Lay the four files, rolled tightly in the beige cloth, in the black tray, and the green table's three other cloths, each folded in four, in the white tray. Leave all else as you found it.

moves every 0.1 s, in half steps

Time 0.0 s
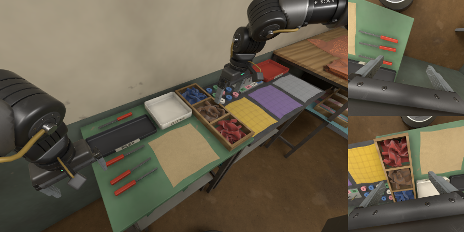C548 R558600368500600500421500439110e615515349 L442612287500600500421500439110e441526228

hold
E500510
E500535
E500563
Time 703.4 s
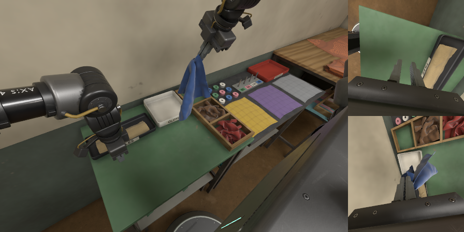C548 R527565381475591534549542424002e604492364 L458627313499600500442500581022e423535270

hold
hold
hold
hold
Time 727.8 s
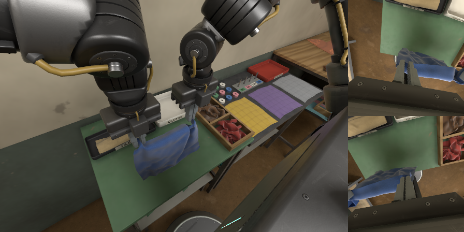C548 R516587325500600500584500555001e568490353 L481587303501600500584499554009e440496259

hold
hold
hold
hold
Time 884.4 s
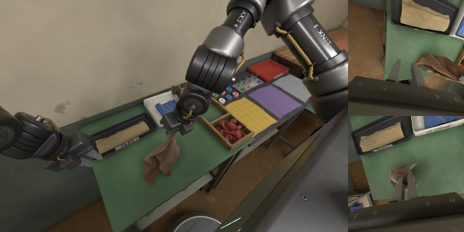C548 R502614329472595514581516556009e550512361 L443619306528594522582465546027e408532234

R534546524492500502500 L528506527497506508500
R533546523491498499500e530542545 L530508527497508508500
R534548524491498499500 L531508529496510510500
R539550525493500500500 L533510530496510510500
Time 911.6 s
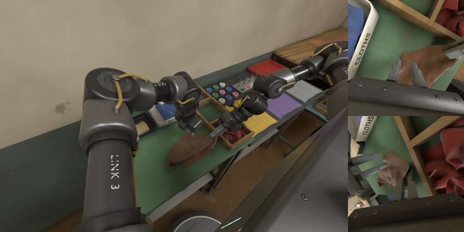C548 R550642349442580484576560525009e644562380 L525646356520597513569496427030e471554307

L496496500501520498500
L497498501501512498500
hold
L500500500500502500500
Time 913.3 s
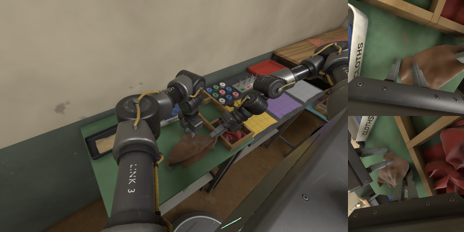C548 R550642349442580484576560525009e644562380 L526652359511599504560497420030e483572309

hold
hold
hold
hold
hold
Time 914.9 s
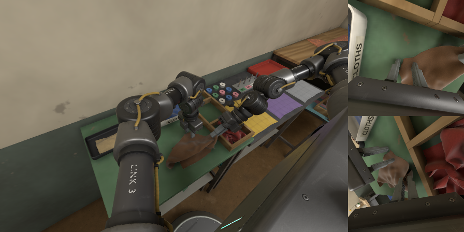C548 R550642349442580484576560525009e644562380 L526653359511599505560497420030e483572309

L500506496
L500506496500498500496
L500506496
L498506496500500500497
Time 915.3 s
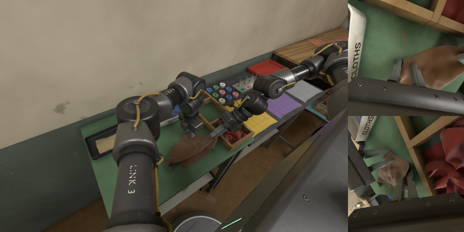C548 R550642349442580484576560525009e644562380 L526653358511599505561497421024e482573309

L499506494
L499506494499500502497
hold
L499506497500500500497
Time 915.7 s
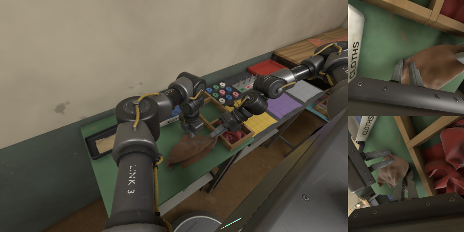C548 R550642349442580484576560525009e644562380 L526653357511599504561497421018e482573309

L500506496
L500506496500500500497
hold
L498506496500500500497
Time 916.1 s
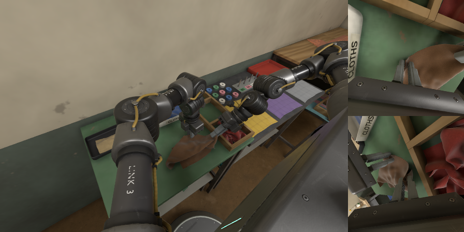C548 R550642349442580484576560525009e644562380 L527653357511599504561497421011e482573309

L499506494
L498506496500500500495
L499506494
hold
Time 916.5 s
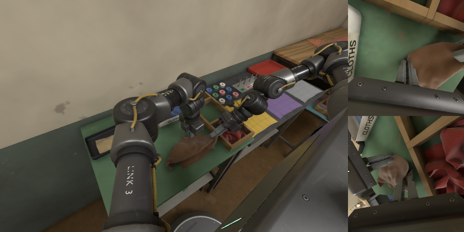C548 R550642349442580484576560525009e644562380 L527653356511599504560497420004e481573308

L500506496
hold
hold
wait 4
R498496499 L498500496499498497500
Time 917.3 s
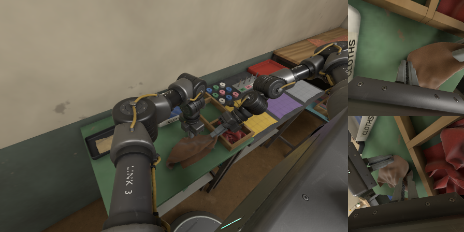C548 R550642349442580484576560525009e644562380 L527653356511599505561497421004e481573308

R497494501499500497500 L498492496500498496500e482492498
R496490502 L495478497503496492500e469480497
R494486501499500494500 L492466497502494489500e461470494
R494480501499500494500 L490460494500490488500e456468491
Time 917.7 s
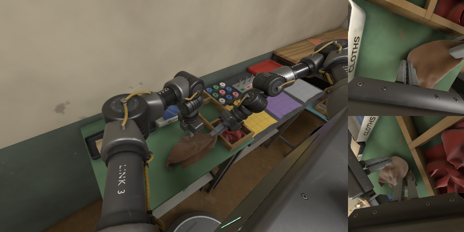C548 R549640350444581484577558525009e643560380 L526649355516599506563495422003e475570308

R492474502500498493500 L489458491500484488500e454466490
R491466504500496493500 L486450489500476486500e445460486
R490460505502496494500 L481444485497470486500e444448481
R488456504502496494500 L477444483494468487500e448446481
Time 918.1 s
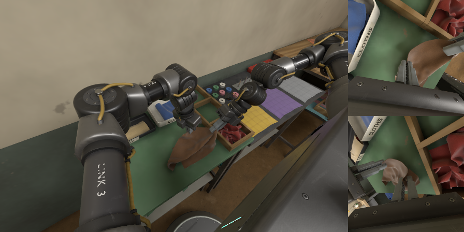C548 R547633351448584483580555526009e639554382 L523638353523597509574488434003e464561305

R487454501504496493500 L477444480493468488500e452454479
R484454499506496494500 L474444481489468491500
R479454499507496493500 L471444482488470492500e467462481
R474454496507494493500 L471444482489472495500e470452481
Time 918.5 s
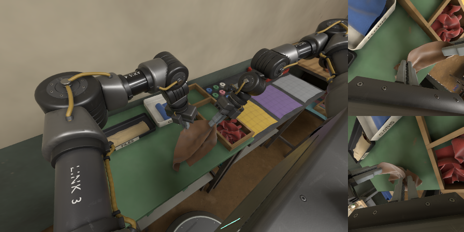C548 R544624351452587485581550530009e632545384 L518626349528596509586479454003e455552301

R472452492510494492500 L469446478489470495500e469454478
R469452490510494492500 L468448475487470494500e467454474
R464450489510494492500 L466446476489470495500e464454470
R464452489507494493500 L464448475489472495500e469460471
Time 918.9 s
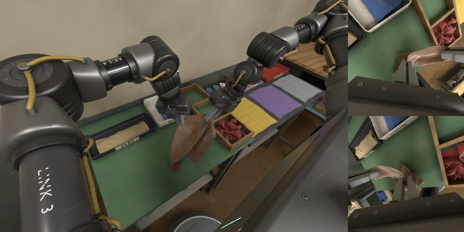C548 R538613349458590489582543537009e618532385 L511615345530595508593473476003e448542295

R464452489508494495500 L464450475489470495500e470460469
R463454491507494497500 L466450476489470498500e471456467
R462454490504494498500 L466452476493470500500e472458466
R462454490504494498500 L463452476497470501500
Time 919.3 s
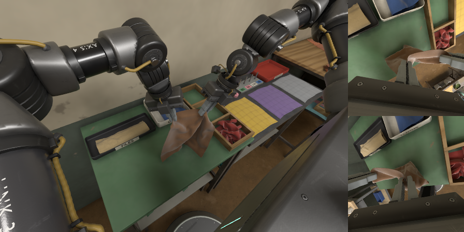C548 R530604347461592491582539542009e608521382 L504604339530595508595470498003e441533288

R459452490504494498500 L461452475499468502500
R457454489504494498500 L461454475501468503500e471458456
R456456491504494498500 L460456474503470502500e473450449
R456458491503494499500 L460460474503470502500
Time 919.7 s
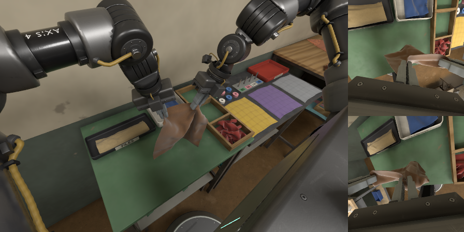C548 R521594345463593492581536547009e599513378 L495594334526595516594471520003e435525279

R456464491503494499500 L460466477503470502500
R456472491503494499500 L459472479503472502500
R455476493 L455478478503474502500
R452480493502496501500 L452480479503474499500
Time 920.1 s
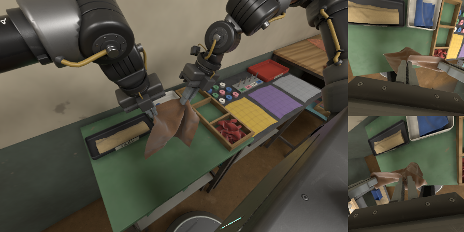C548 R511587343464593492579535551009e591508375 L487588330521595524588471538003e429521270

R451484495502496501500e459484483 L452484479501476498500e478482453
R458488495502496501500 L457488482500480500500e485476457
R471492498 L466492486500486500500e490482467
R487496501 L481496493499492502500e495490482
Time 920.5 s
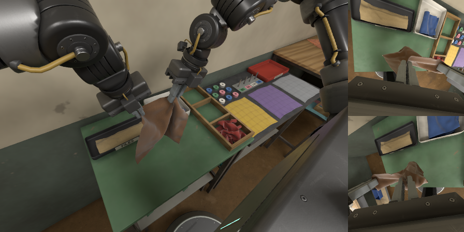C548 R501584342463593491577535553009e583506372 L478585326519594528581469549004e424518261

L492498497499496502500e500494496
L497502501e502498501
hold
L497502498
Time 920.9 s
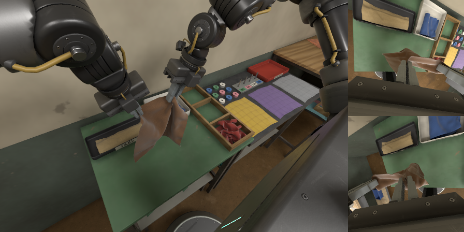C548 R501584342463592491577536553009e583506372 L478585326519594528581469550004e424518260

hold
hold
hold
hold
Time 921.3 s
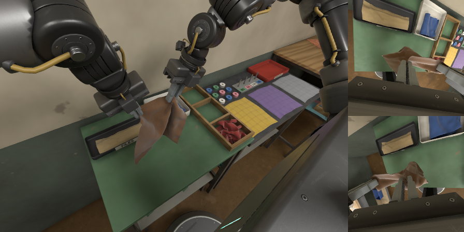C548 R501584342463592491577536553009e583506372 L478585326519594528581469550004e424518260

hold
hold
hold
hold
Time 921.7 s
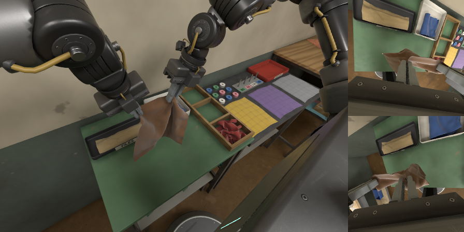C548 R501584342463592491577536553009e583506372 L478585326519594528581469550004e424518260

hold
hold
hold
hold
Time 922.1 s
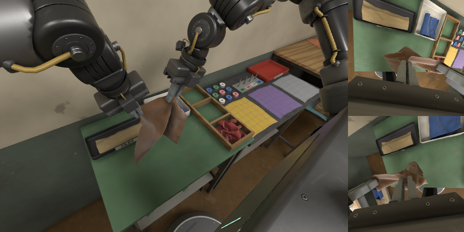C548 R501584342463592491577536553009e583506372 L478585326519594528581469550004e424518260

hold
hold
hold
hold
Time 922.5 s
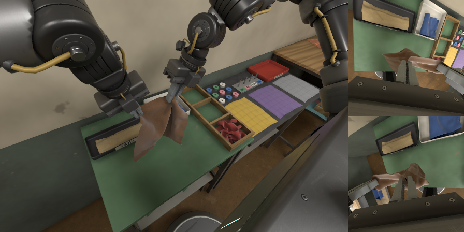C548 R501584342463592491577536553009e583506372 L478585326519594528581469550004e424518260

hold
hold
hold
hold
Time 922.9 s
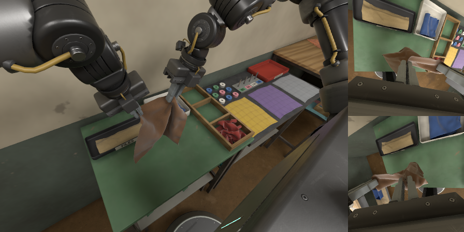C548 R501584342463592491577536553009e583506372 L478585326519594528581469550004e424518260

hold
hold
hold
hold
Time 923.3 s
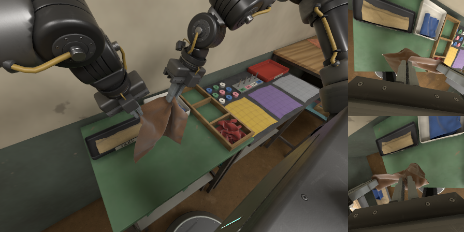C548 R501584342463592491577536553009e583506372 L478585326519594528581469550004e424518260

hold
hold
hold
hold
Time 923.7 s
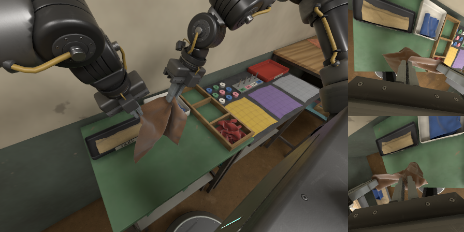C548 R501584342463592491577536553009e583506372 L478585326519594528581469550004e424518260

hold
hold
hold
hold
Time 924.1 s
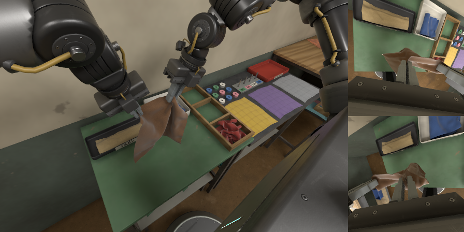C548 R501584342463592491577536553009e583506372 L478585326519594528581469550004e424518260

hold
hold
hold
hold
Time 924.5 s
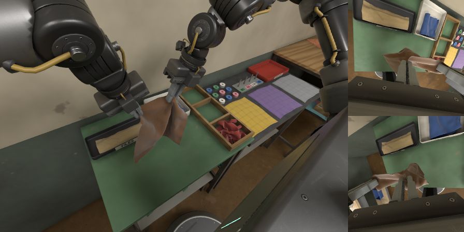C548 R501584342463592491577536553009e583506372 L478585326519594528581469550004e424518260

hold
hold
hold
hold
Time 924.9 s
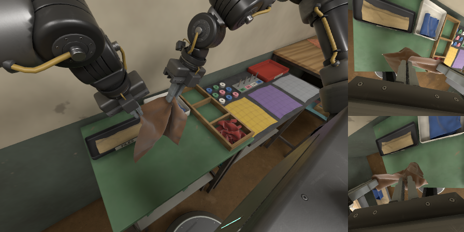C548 R501584342463592491577536553009e583506372 L478585326519594528581469550004e424518260

hold
hold
hold
hold
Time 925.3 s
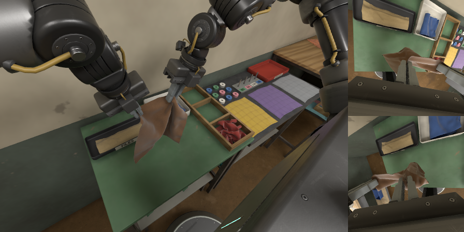C548 R501584342463592491577536553009e583506372 L478585326519594528581469550004e424518260

hold
R512510489500500496500 L511506490494500501500
R521518475497498493500 L525512480491500499500
R531522463494498491500 L533516467490500496500
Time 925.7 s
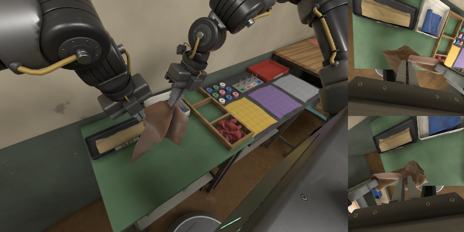C548 R503586338466593490577534553009e582506372 L481586323519595525580470552003e425518261

R536524454491498492500 L538520455492502495500
R541526443491500492500 L542524446490504494500
R544526438493500493500 L544526438490504494500
R540528445493498496500e491504499 L538530444492502495500
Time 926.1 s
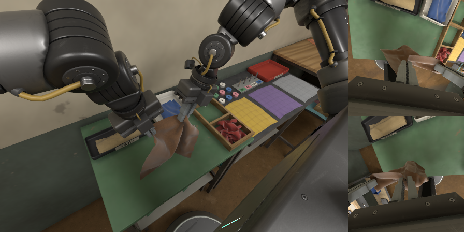C548 R511592326470594484579533552009e581508373 L489591312524595519580470552003e424520262

R531530456493498496500 L529532454
R519536474 L518538471497500498500
R508542488 L507542485e496522510
R500544496 L500544496e495524511
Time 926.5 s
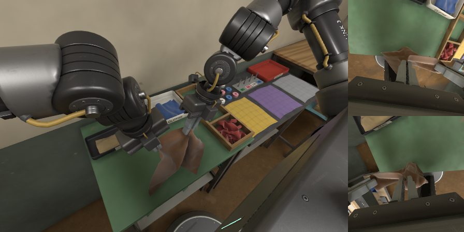C548 R515600321472594482579534552009e577511374 L492600307525595517580470553003e423524264

R497544501 L497544501e497526512
R494544510502500501500 L493544507
R488544519 L486544517502500501500
R479542529503500502500 L477542528503500502500
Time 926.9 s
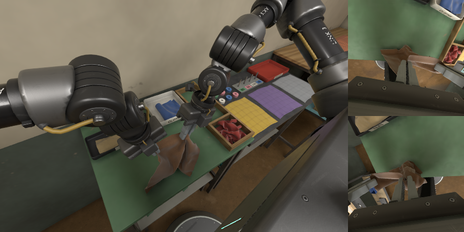C548 R513609324471594482579534552009e573518376 L490609309525595517580470552003e422531266

R473542535503500502500 L473542535
R467542541503502502500 L467542541503498502500
R466540545505502503500 L465540544504498505500
R466538545e492530509 L465538544
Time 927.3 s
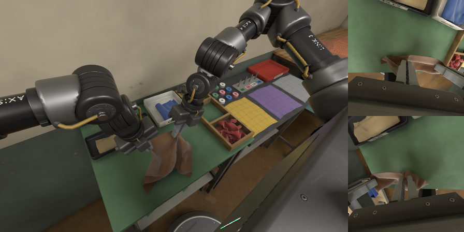C548 R506618332470594485578533552009e570527379 L484618318523595519580471552003e420539268

R468534543502500504500 L466534542503500502500
R470532540 L468532539503498502500
R470530540503502502500 L468530539503498502500
R470528540 L468528539
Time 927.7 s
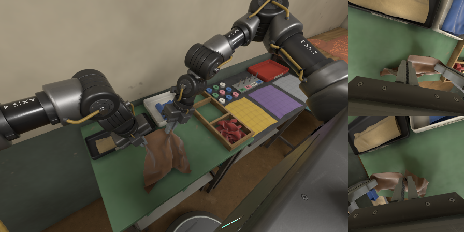C548 R499625341469594486578534552009e569533381 L477625327522595521580470552003e420545269

R469526542 L467528541
R469526542502500501500 L467526541
R470526540 L470524540502498501500
R472524537e487518499 L472524537
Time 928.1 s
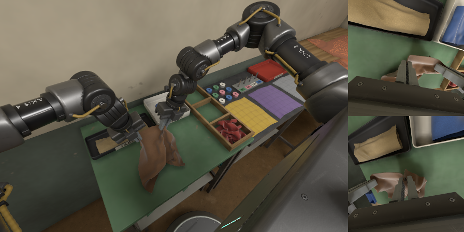C548 R493631350468594487578534553009e567539381 L471631335522595521580470552003e421549271

R475522532e488512497 L474524533
R476522530 L476524527502500501500e510508514
R478524527 L478524524
R483524520 L481524519
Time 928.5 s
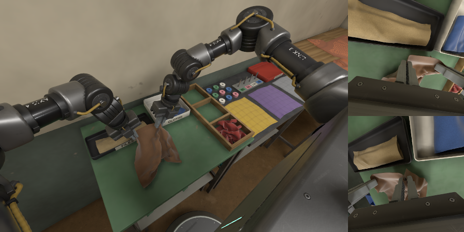C548 R488636356468594487578534553009e563542381 L466636341521595522580470551003e422552274

R486528510 L486526510
R491528499501500498500 L490526501499500502500
R495530490502500497500 L492530490
R493532486504500493500 L493534486497500501500
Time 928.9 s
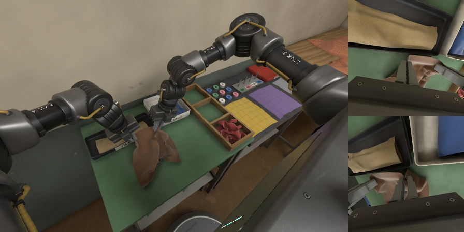C548 R486642355470595488579532553009e560546380 L464642341521595521581471551003e423556274

R492536483504500490500 L491536480494498501500
R491534480502500489500 L491534480
R492528483504500490500 L492528483497500501500
R497522486503500492500 L494522487497500501500
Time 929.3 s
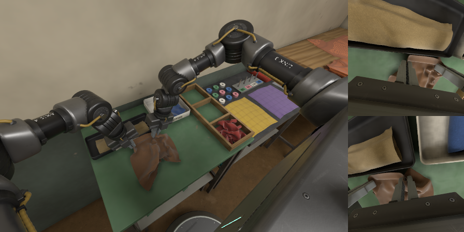C548 R484649352477597490580525554009e552550376 L462649337521596518581473552003e422560273

R498514489 L496514491497500501500
R500506496501500498500 L499506494
hold
hold
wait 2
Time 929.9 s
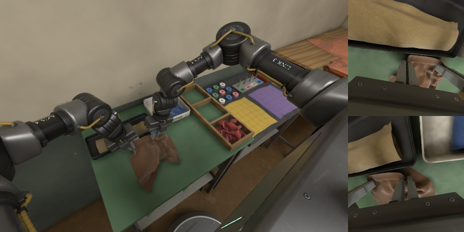C548 R484650351478597490581524554009e550551375 L462650336520596518581473553003e421561273

R509500489498500496500 L509500489
R518500479497500493500 L520500480498500499500
R525498468495500492500 L527498472
R525498468497500493508 L527498472498500499500
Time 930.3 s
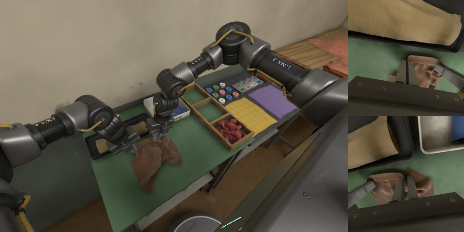C548 R487650347481598488582522553009e550551375 L465650333521596517581473553003e421561272

R517500480500500493500 L517500480
R510500492503498492510 L508500491
R504502500505500492506
R505502503506500490507
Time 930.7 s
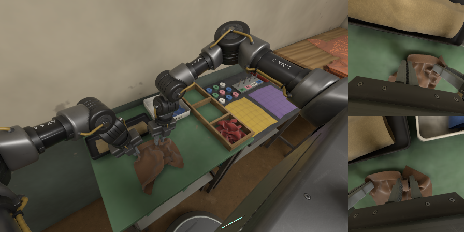C548 R490650344487599490583517554019e547550373 L467650330521596517581473553003e420562271

R507502504508500491500
R508502505508500491512
R510496506505504492500
R510490511503508495500
